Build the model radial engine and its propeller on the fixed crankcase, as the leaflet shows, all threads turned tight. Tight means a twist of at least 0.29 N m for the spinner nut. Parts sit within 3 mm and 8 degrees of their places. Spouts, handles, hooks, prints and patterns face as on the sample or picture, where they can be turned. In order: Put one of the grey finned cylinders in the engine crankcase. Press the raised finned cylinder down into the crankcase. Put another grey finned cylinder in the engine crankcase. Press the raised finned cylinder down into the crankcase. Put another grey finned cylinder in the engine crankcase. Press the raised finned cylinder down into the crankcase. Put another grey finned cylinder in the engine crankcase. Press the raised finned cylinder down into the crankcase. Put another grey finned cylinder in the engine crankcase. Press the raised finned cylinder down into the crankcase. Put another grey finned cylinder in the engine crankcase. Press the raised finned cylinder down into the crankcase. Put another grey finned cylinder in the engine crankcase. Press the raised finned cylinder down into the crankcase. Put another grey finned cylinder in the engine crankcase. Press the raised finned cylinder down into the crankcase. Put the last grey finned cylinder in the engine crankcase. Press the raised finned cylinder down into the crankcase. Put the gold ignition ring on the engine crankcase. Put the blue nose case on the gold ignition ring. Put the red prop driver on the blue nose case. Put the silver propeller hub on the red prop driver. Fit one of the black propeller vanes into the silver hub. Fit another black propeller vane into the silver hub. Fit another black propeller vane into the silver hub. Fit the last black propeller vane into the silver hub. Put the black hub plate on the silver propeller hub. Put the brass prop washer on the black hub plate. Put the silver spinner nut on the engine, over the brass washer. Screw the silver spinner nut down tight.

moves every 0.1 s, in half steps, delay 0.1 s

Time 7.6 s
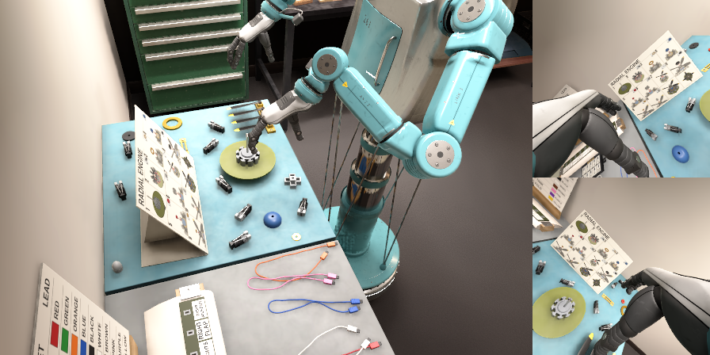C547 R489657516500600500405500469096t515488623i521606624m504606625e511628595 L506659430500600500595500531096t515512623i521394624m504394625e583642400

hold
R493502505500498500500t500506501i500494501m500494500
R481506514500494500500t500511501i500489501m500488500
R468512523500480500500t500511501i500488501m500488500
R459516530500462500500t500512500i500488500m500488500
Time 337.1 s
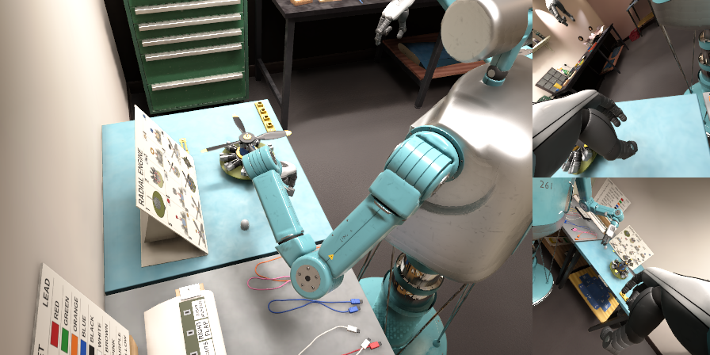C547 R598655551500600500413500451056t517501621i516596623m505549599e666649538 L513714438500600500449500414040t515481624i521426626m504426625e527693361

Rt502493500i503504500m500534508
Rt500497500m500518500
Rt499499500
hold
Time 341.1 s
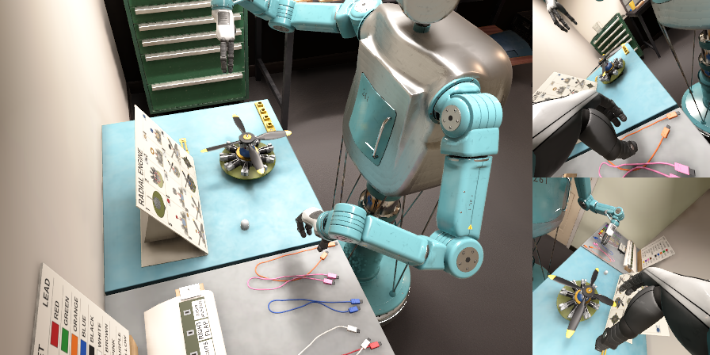C547 R472660520500600501502501400084t516496625i521594626m504597625e514652579 L531714399500600500552500414040t515481624i521426626m504426625e605693375

R513566401498492500500t500512500i500488500m500488500
R514568399498492500500t500514500i500488500m500488500
R516568399498490500500t500508500m500492500
R515568401498490500500t500510500i500495500m500498500
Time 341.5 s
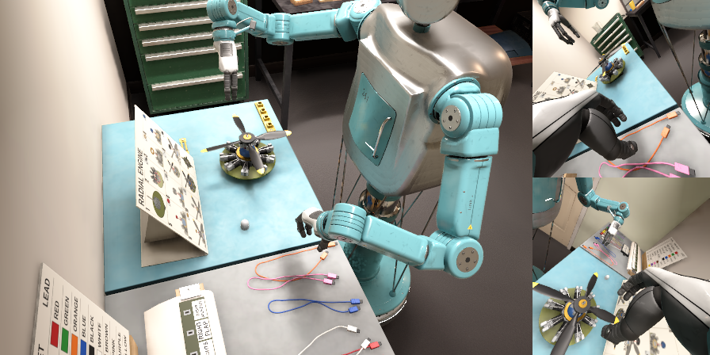C547 R475674500500600500507500400056t515511624i521582625m504581625e511660569 L530714399500600500552500414040t515481624i521426626m504426625e605693375

R513568401498490502500t500499500i500498500m500499500
R513570401498490502500t500503500i500496500m500496500
R515570401496490500500t501507499i500494499m500497499
R513568401496490500500t502524495i500485497m500492498
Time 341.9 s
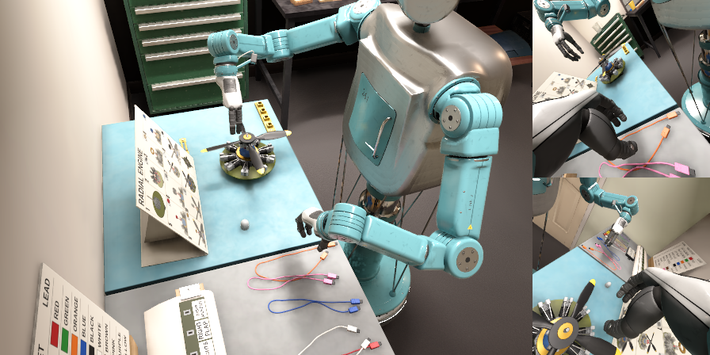C547 R478689479500600499515499401046t515516624i521577625m504577625e510668555 L530714399500600500552500414040t515481624i521426626m504426625e605693375

R513568401498490500500t500501500i500499500m500500501
R513570401498490502500i500504501m500500501
R515572401498490502500m500502501
R515572403498492500500
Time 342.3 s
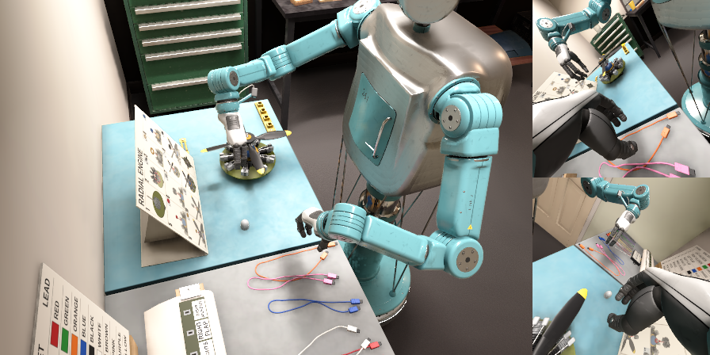C547 R481704457501600498522498402033t516524624i521571625m504574625e510673538 L530714399500600500552500414040t515481624i521426626m504426625e605693375

R513572405498492500500
R510570413
R509566427498498502500
R507554448
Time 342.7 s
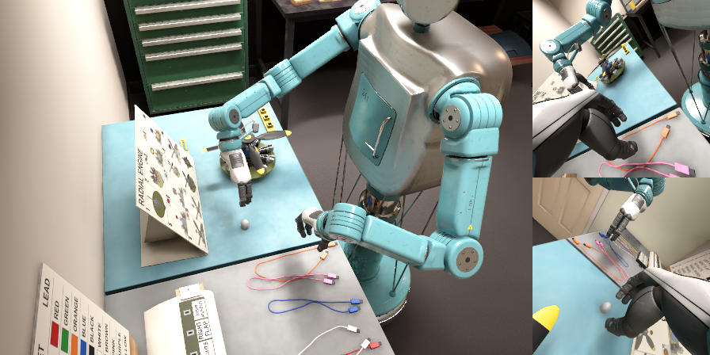C547 R484719437502600497527497404039t515520624i521574625m504574625e513674519 L530714399500600500552500414040t515481624i521426626m504426625e605693375

R505538470500500502500e507492467
R501518488
hold
R500502500
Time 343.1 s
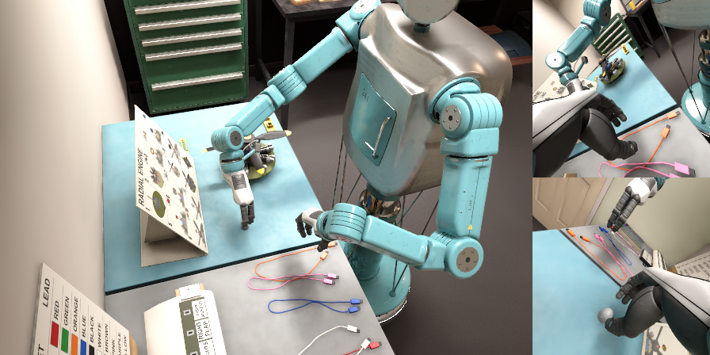C547 R485728430501600497528497404039t515520624i521574625m504574625e516673511 L530714399500600500552500414040t515481624i521426626m504426625e605693375

hold
R500500500
R500506500
R498520500e498496498
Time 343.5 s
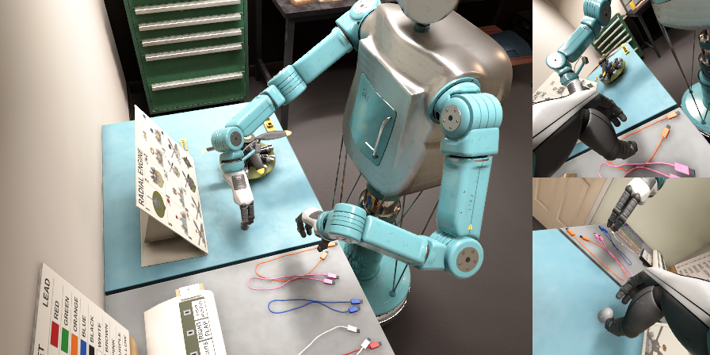C547 R485728429501600497528497404039t515520624i521574625m504574625e516673511 L530714399500600500552500414040t515481624i521426626m504426625e605693375

R500534500e499494494
R498542500e501494488
R500540498e506496484
R500532500e505498486
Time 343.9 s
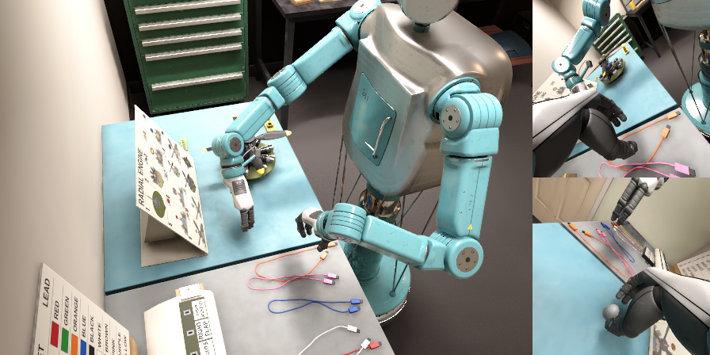C547 R485734429501600497528497404039t515520624i521574625m504574625e516673509 L530714399500600500552500414040t515481624i521426626m504426625e605693375

R500520500
hold
hold
hold
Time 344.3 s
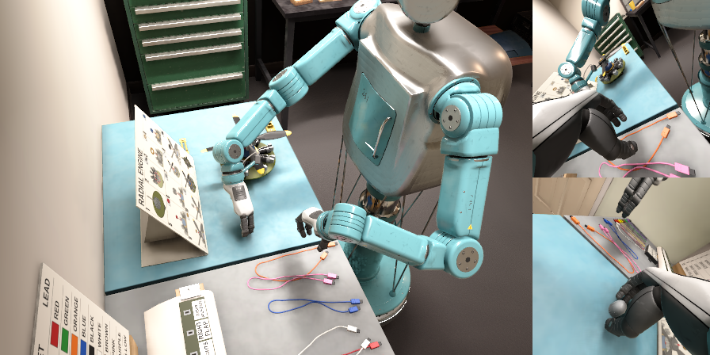C547 R485739429501600497528497404040t515519624i521574625m504574625e517672507 L530714399500600500552500414040t515481624i521426626m504426625e605693375

Rt500506500i500495500m500495500
Rt500511500i500489500m500489500
Rt500504500i500498500m500499500
Rt501515497i500491498m500496499
Rt503528490i499483494m500491496
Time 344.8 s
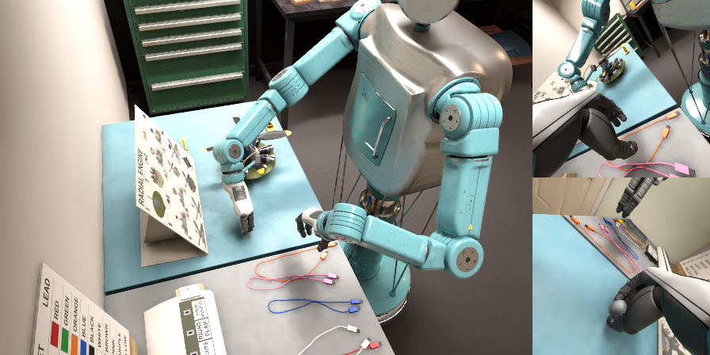C547 R485739429501600497528497404025t515526624i521567625m504567625e517672507 L531714399500600500552500414040t515481624i521426626m504426625e605693375

Rt504537484i499476491m501486495
Rt502524490i499483494m501489497
Rt502524490i500483494m501487496
R500488500t502518491i500490496
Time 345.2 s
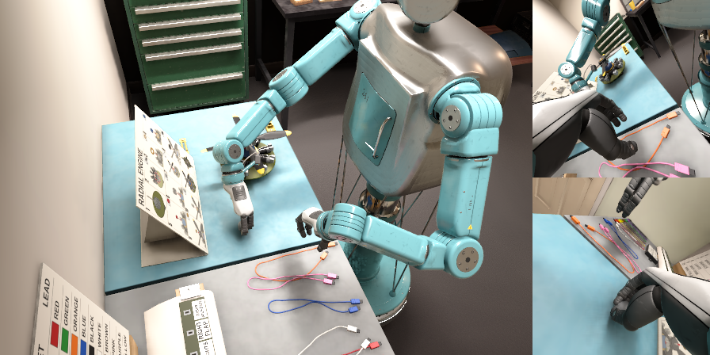C547 R485739429501600497528497404001t517543620i520554621m504565624e517672507 L531714399500600500552500414040t515481624i521426626m504426625e605693375

R500470500t503516493i500488495m500495499e484490521
R498450504500498500500t499484506i500507503m500507504e475480530
R499462506
R502484504500498500500
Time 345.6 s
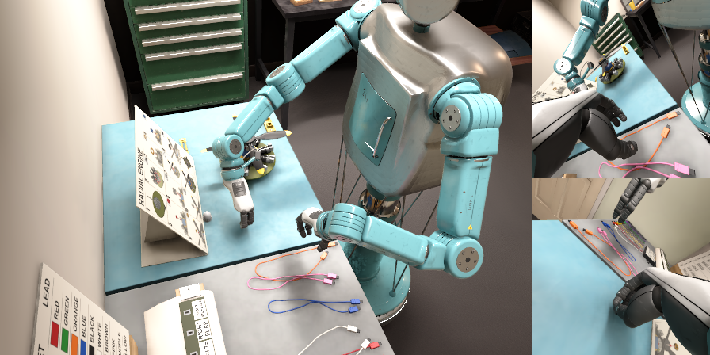C547 R485733430501600497528497404000t516546620i522556623m505555622e514670510 L530714399500600500552500414040t515481624i521426626m504426625e605693375

R502498500
Rt500498500
R500500500
R495494514t500494500i500506500m500506500
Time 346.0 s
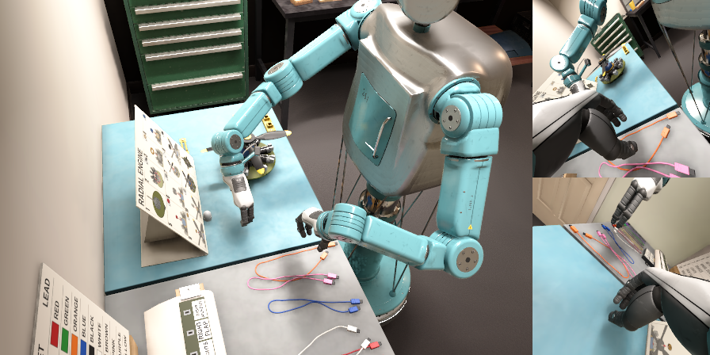C547 R485731430501600497529497404015t515532624i521561625m505562625e513670512 L530714399500600500552500414040t515481624i521426626m504426625e605693375

R485488533500502500500t500489500i500512500m500512500
R472478562502506500500t500489500i500512500m500511500
R462468585504510500500
R455464596504512500500
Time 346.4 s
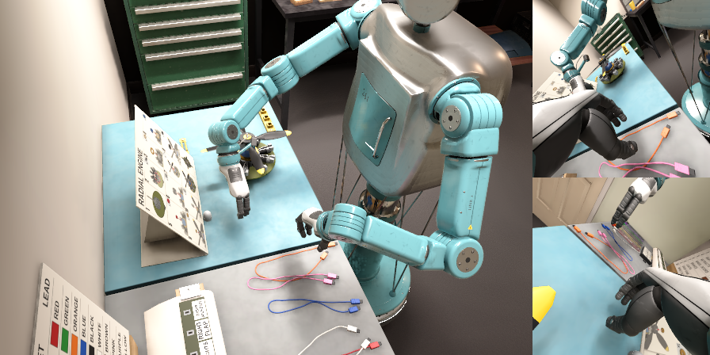C547 R481727439500600498526498404037t515521624i521573625m505573625e510670519 L530714399500600500552500414040t515481624i521426626m504426625e605693375

R455464596504512500500
R464470579502508500500
R475478556502504498500e492484545
R487488531e494488524
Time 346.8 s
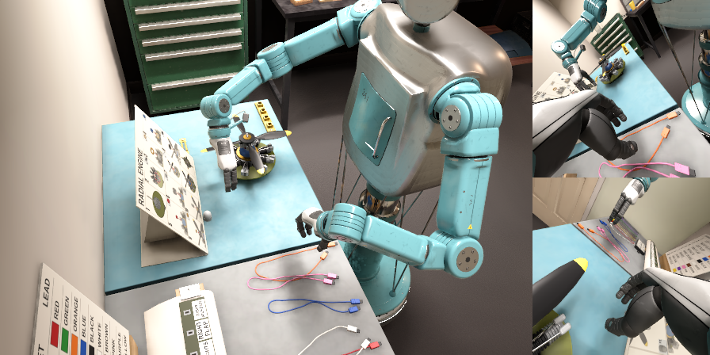C547 R472720458500600500519500402040t515520624i521575625m505574625e507668536 L530714399500600500552500414040t515481624i521426626m504426625e605693375

R495496512e499494510
R500500502500500500500
hold
hold
B500500502
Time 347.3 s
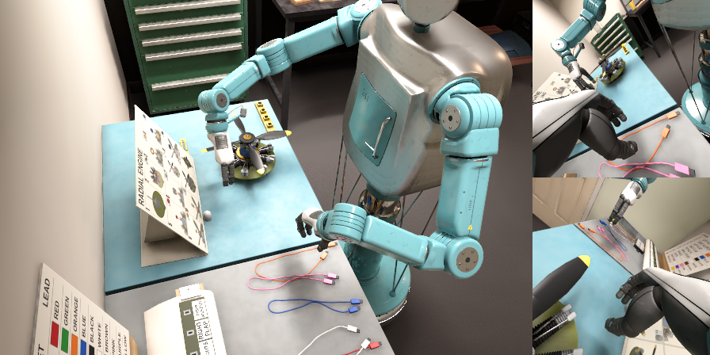C547 R471719460500600500519500402040t515520624i521575625m505574625e506666540 L530714399500600500552500414040t515481624i521426626m504426625e605693375

B502501513
B505503529
B507504545
B509505557
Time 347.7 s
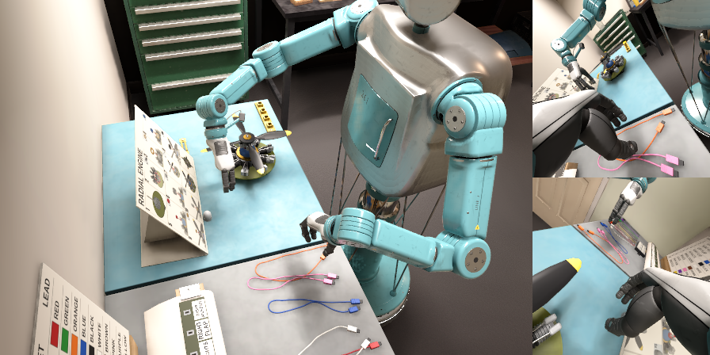C547 R472719451500600500525500403040t515520624i521575625m505574625e503666535 L535714393500600500557500418040t515481624i521426626m504426625e609693374

B510506563
B510506561
B509505554
R500500500 B507504542
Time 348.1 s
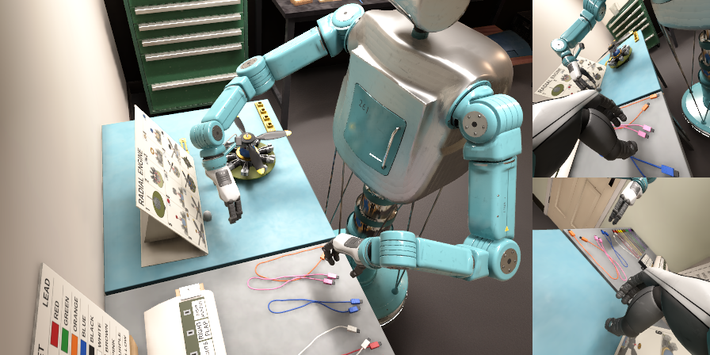C547 R477719423500600500543500409040t515520624i521575625m505574625e492666512 L549715378500600500571500430040t515481624i521426626m504426625e625693374

B504503526
hold
hold
hold
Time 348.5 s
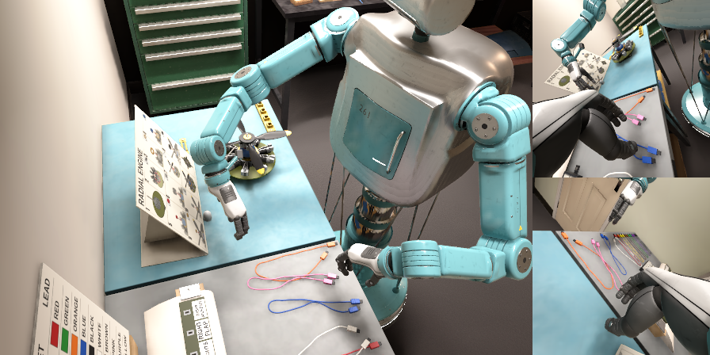C547 R480719413500600501548500413040t515520624i521575625m505574625e488666499 L555715373500600500576500435040t515481624i521426626m504426625e633693374

hold
hold
hold
hold
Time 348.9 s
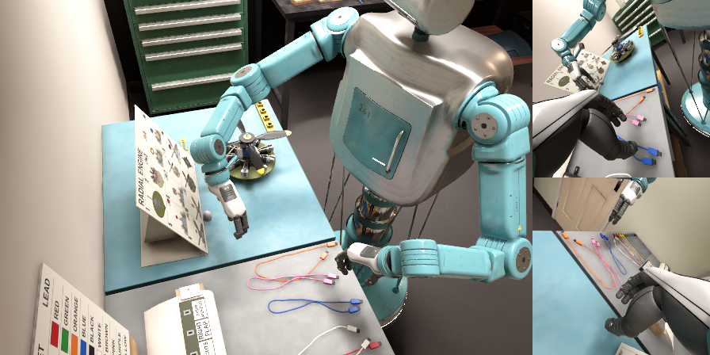C547 R479719414500600500548500412040t515520624i521575625m505574625e488666500 L555715374500600500575500434040t515481624i521426626m504426625e633693374

R484502517
R469506535500502500500
R446510559498506500500
R430514576496512498500
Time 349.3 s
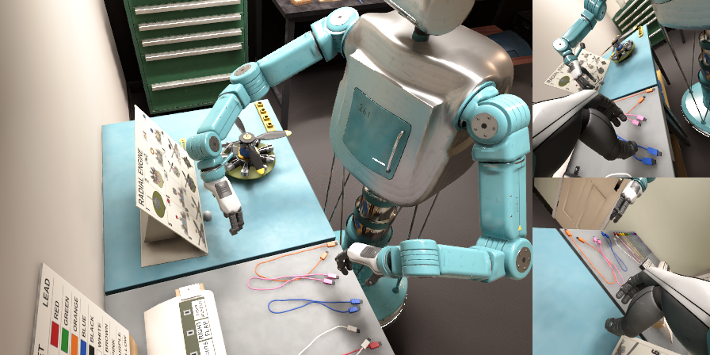C547 R475720419500600500547500412040t515520624i521575625m505574625e488666503 L555714374500600500575500434040t515481624i521426626m504426625e633693374

R424520581496514498500
R429526576496512500500
R449528555498508500500
R471528533
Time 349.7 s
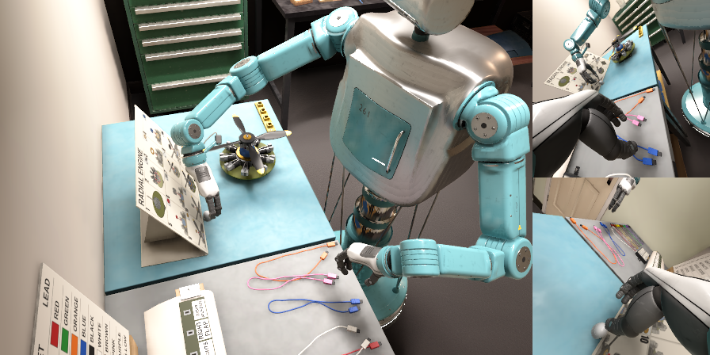C547 R460725435501600497539497408040t515520624i521575625m505574625e487668514 L555714374500600500575500434040t515481624i521426626m504426625e633693374

R487518515
hold
hold
hold
R500514498
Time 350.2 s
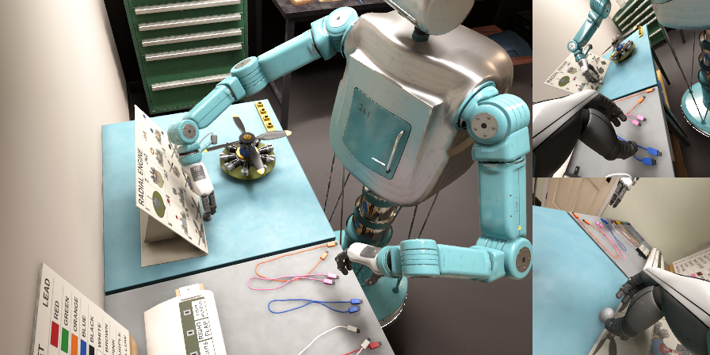C547 R457728438501600497539497408040t515520624i521575625m505574625e487669515 L555714374500600500575500434040t515481624i521426626m504426625e633693374

R500530496
R500540498
R500540498
R500536498
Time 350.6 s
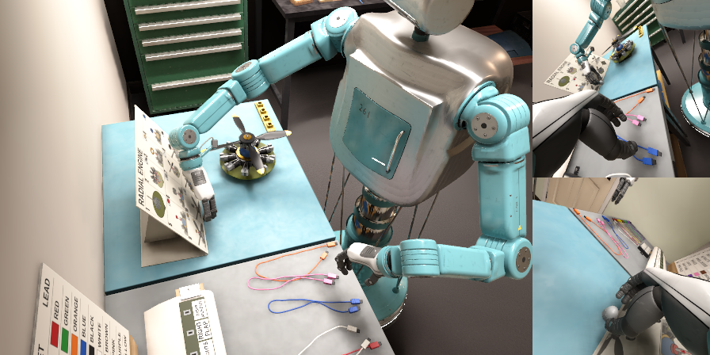C547 R457733437501600497539497408040t515520624i521575625m505574625e488671513 L555714374500600500575500434040t515481624i521426626m504426625e633693374

R500526498
R500514500
hold
hold
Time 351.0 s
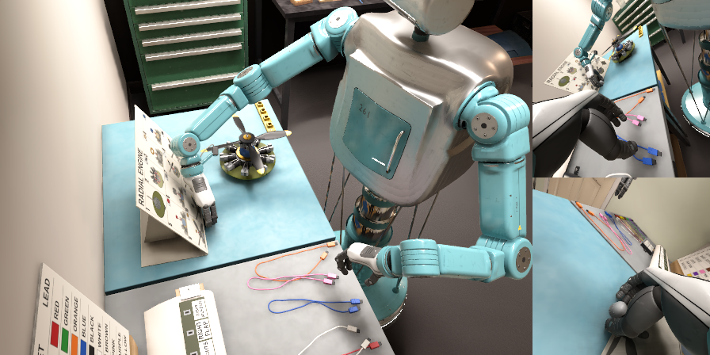C547 R457739437501600497539497408040t515520624i521575625m505574625e490673510 L555714374500600500575500434040t515481624i521426626m504426625e633693374

Rt500506500i500496500m500495500
hold
Ri500496500
Rt500505500i500496500m500495500
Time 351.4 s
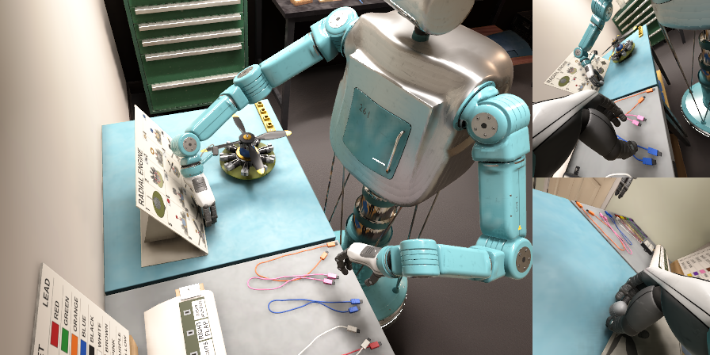C547 R457739437501600497539497408032t515524624i521571625m505570625e490673510 L555714374500600500575500434040t515481624i521426626m504426625e633693374

Rt500504500i500496500
Rt500504500i500496500m500495500
Rt500504500i500496500m500495500
Rt500505500i500496500m500495500
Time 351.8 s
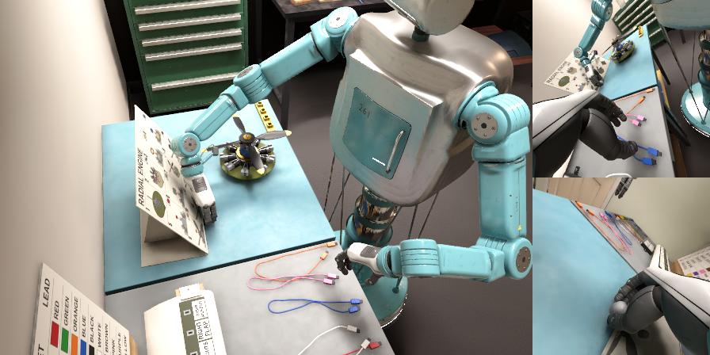C547 R457739437501600497539497408023t515527624i521567625m505565625e490673510 L555714374500600500575500434040t515481624i521426626m504426625e633693374

Rt500500499i500496500m499500500
Ri500496500
Ri500496500
Rt500499500i500495500
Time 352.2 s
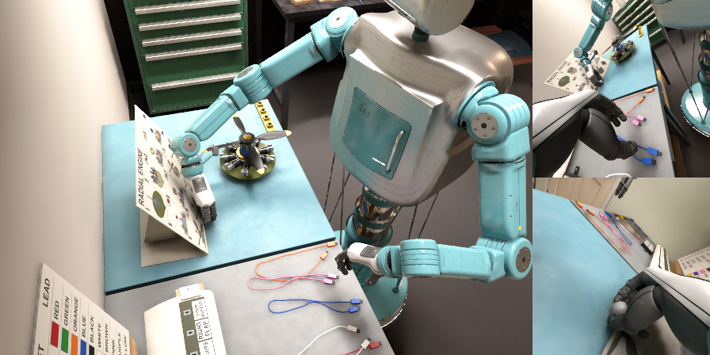C547 R457739437501600497539497408021t515528624i521562625m504564625e490673510 L555714374500600500575500434040t515481624i521426626m504426625e633693374

Rt501507499i499497499m501497499
Rt501514497i499493497m501495498
R500490500t501510498i499497498m500496499
R500474500t500509498i500495498m500496499e491486515
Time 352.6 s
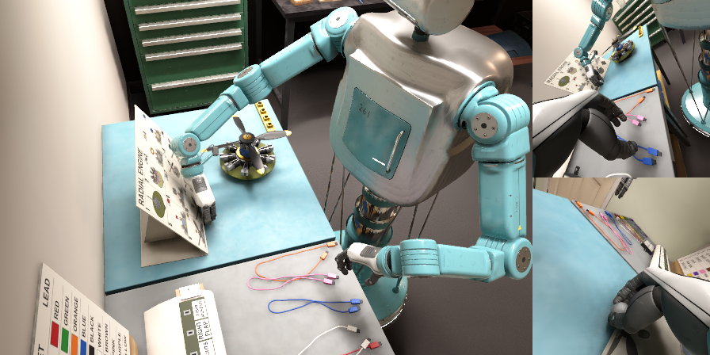C547 R457739437501600497539497408016t516530624i521559625m504563625e490673510 L555714374500600500575500434040t515481624i521426626m504426625e633693374

R502458502500498500500t500511497i500493498m500495498
R507450507500494500500t501512496i500492497
R513442509500476500500t501514496i499491497m500493498
R519436510500452500500t501514496
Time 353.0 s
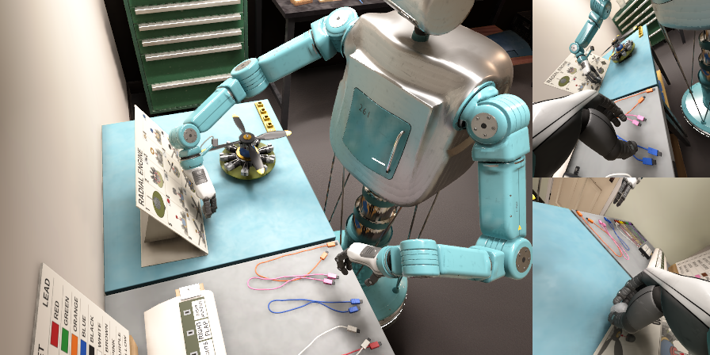C547 R458730438501600497542497409015t515531624i521558624m504563625e488670514 L555714374500600500575500434040t515481624i521426626m504426625e633693374

R521434512502434500500t501516495i499491497
R523434512502424500500t501518494i500490496m501492497
R525434514502418500500t501520494i500488496
R525434514502416502500
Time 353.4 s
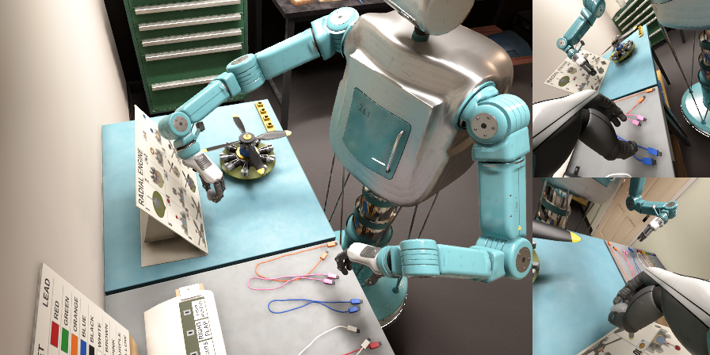C547 R463716441501600498580498440014t515531624i521558624m504562625e485663509 L555714374500600500575500434040t515481624i521426626m504426625e633693374

R525434514502422502500i499489496m500491496
R525436514502432500500e493458467
R523442512502450500500
R519454510502472500500
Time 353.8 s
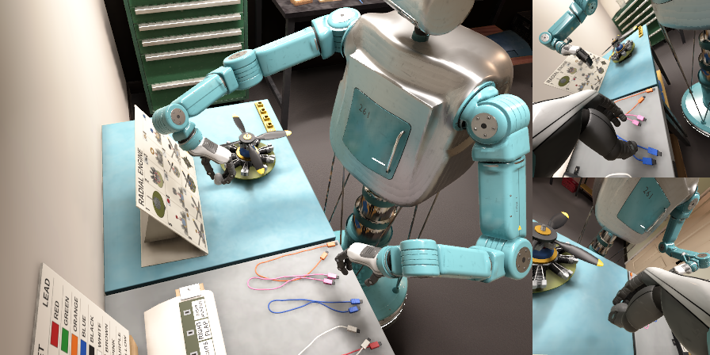C547 R468702444500600499599500488014t515531624i521558625m503562625e483654500 L555715374500600500575500434040t515481624i521426626m504426625e633693374

R511470507e493484507
R506486505500498500500e493488505
Rt500520493i499490497m502488496
hold
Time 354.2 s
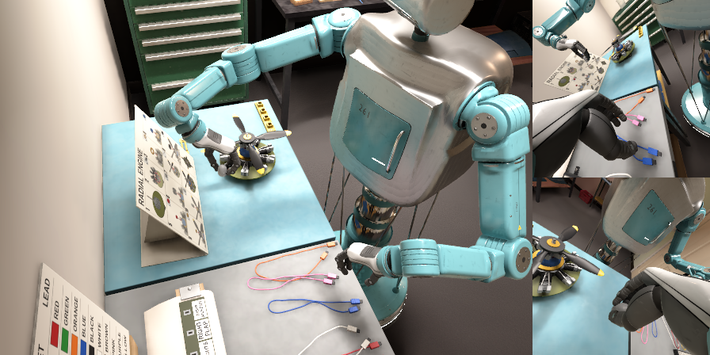C547 R470697445499600500600501496012t516533624i521555624m503563625e482651501 L555714374500600500575500434040t515481624i521426626m504426625e633693374

hold
B500500499
B499499490
Ri499493497m501486494 B496497474
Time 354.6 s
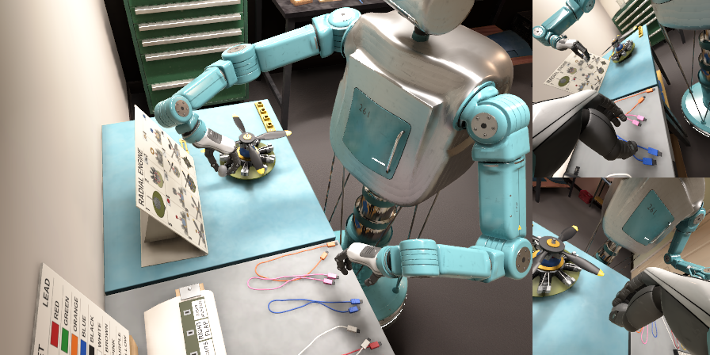C547 R470697446500600500600500496011t514533624i521554624m504563627e482650501 L554715374500600500575500434040t515481624i521426626m504426625e633693374

B493496457
B492495445
B491494440
B491494441
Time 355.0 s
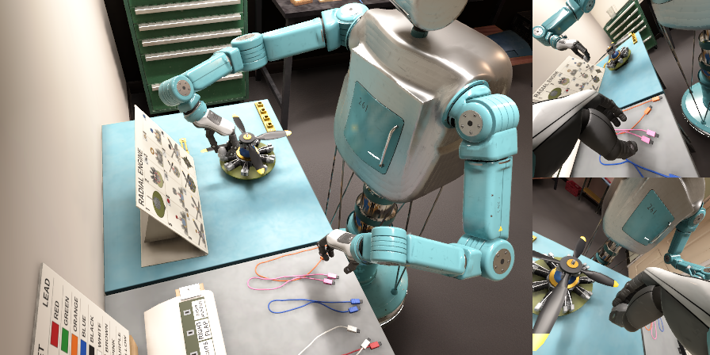C547 R469697467499600500598500482011t514532624i521554624m504563627e487650518 L542714384500600500565500424040t515481624i521426626m504426625e622693373

R500500500 B492494447
B494496459
B497498476
hold
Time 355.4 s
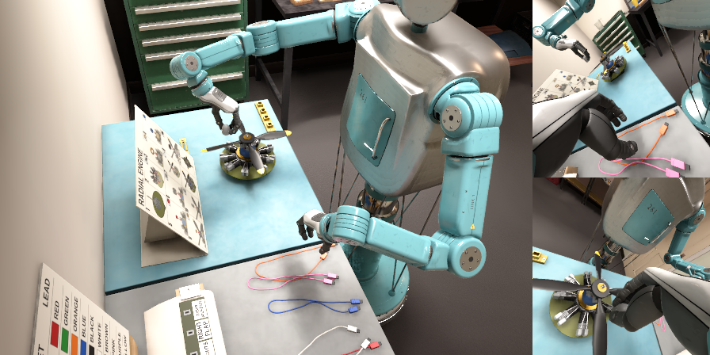C547 R470697491499600500595500467011t514532624i521554624m504563627e497651539 L531714397500600500553500415040t515481624i521426626m504426625e606693375

hold
hold
Rt503520493i499494498m501486493
hold
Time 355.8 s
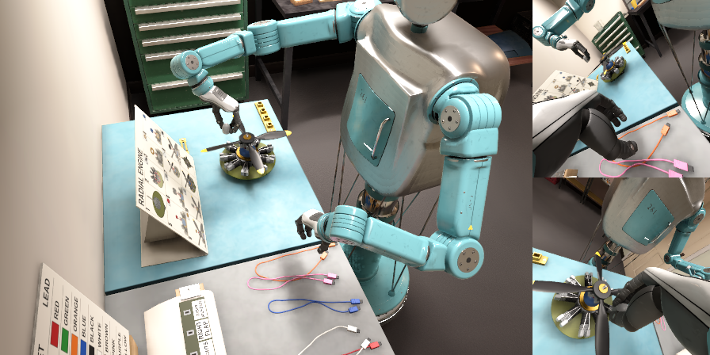C547 R470697490499600500594500467011t514532624i521554624m504563626e498651541 L530714397500600500553500415040t515481624i521426626m504426625e605693375

hold
R512502503500488500500
R524504506500474500500e497490508
R529508509500450498500e492470495
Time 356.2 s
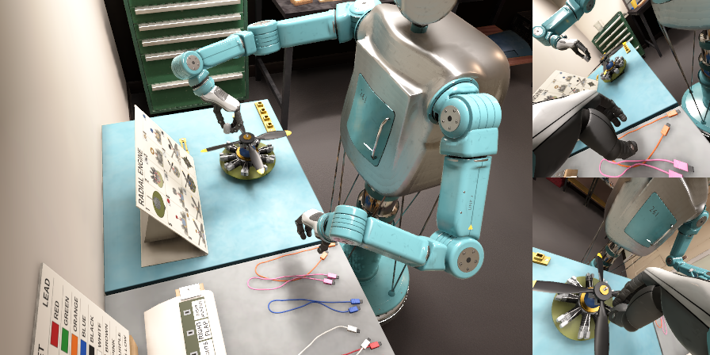C547 R472697491499600500596500473011t515532624i521555624m504563626e498651541 L530715397500600500553500415040t515481624i521426626m504426625e605693375

R527508509500428496500e492454477
R529508507500414496500e491448467
R531508507500408496500e493442465
R529510511500410496500e495452469
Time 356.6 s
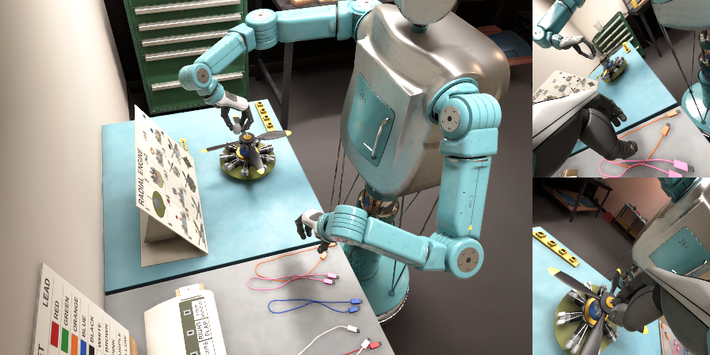C547 R478699493501600500597499526011t515532624i521555624m504563626e497642537 L530715397500600500553500415040t515481624i521426626m504426625e605693375

R527510511502420498500e498462478
R523514508502444498500e499478488
R518516506500468498500
R510512503500486498500
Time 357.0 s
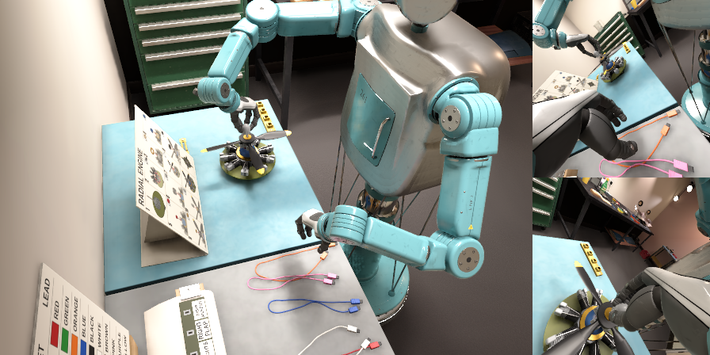C547 R484702495502600502572497569011t515532624i521555624m504563626e496634533 L531715397500600500553500415040t515481624i521426626m504426625e605693375

R504504500
hold
hold
Rt501520493i500495498m500486493
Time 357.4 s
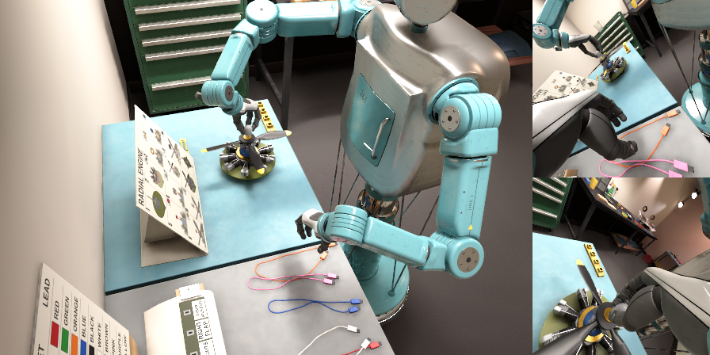C547 R485703495503600502569496572011t515532624i521555624m504563626e496635533 L530714397500600500553500415040t515481624i521426626m504426625e605693375

R498500502498500498500t501517494i500497498m500488494
R496502504497500494500t500515495i500498499m500489495
R494502503497500492500t500513496i499499499
R494502503495500491500t499511497i499499500m501490496
